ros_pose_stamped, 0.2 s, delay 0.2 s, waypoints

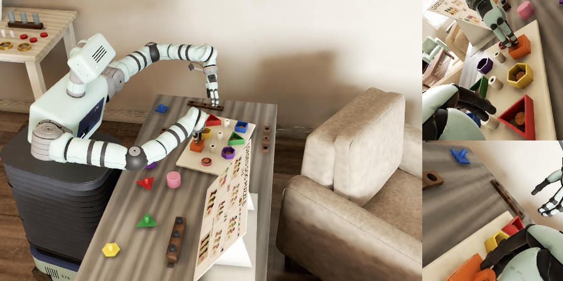R 522 188 65, 0 1 -100, -17 99 1, 12, tips 13 26 104, 18 51 106, 3 50 106. L 504 425 108, 0 -1 -100, -61 79 0, 62, tips 13 -5 105, 18 -78 106, 3 -79 105. Base. Camera 1057 -1238 1260, -25 74 -62, 95 32 1
right_pose: {position: {x: 0.5224, y: 0.1876, z: 0.0649}, orientation: {x: -0.086, y: 0.996, z: 0.007, w: 0.001}}
right_gripper: {position: 0.0118}
right_thumb: {thumb_x: 0.0129, thumb_y: 0.0258, thumb_z: 0.1043}
right_index: {index_x: 0.0181, index_y: 0.0506, index_z: 0.1056}
right_middle: {middle_x: 0.0034, middle_y: 0.0497, middle_z: 0.1056}
left_pose: {position: {x: 0.5040, y: 0.4253, z: 0.1077}, orientation: {x: 0.321, y: -0.947, z: 0.002, w: 0.003}}
left_gripper: {position: 0.0615}
left_thumb: {thumb_x: 0.0129, thumb_y: -0.0047, thumb_z: 0.1047}
left_index: {index_x: 0.0177, index_y: -0.0783, index_z: 0.1056}
left_middle: {middle_x: 0.0034, middle_y: -0.0793, middle_z: 0.1051}
base: {forward: 0.0000, left: 0.0000, turn_left: 0.000}

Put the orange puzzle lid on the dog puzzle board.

right_pose: {position: {x: 0.5185, y: 0.1636, z: 0.0919}, orientation: {x: -0.086, y: 0.996, z: 0.007, w: 0.001}}
right_gripper: {position: 0.0283}
right_thumb: {thumb_x: 0.0128, thumb_y: 0.0175, thumb_z: 0.1043}
right_index: {index_x: 0.0180, index_y: 0.0605, index_z: 0.1056}
right_middle: {middle_x: 0.0034, middle_y: 0.0609, middle_z: 0.1055}
left_pose: {position: {x: 0.5055, y: 0.3805, z: 0.1056}, orientation: {x: 0.327, y: -0.945, z: 0.001, w: 0.000}}
left_gripper: {position: 0.0350}
left_thumb: {thumb_x: 0.0129, thumb_y: -0.0166, thumb_z: 0.1045}
left_index: {index_x: 0.0177, index_y: -0.0655, index_z: 0.1055}
left_middle: {middle_x: 0.0034, middle_y: -0.0667, middle_z: 0.1052}
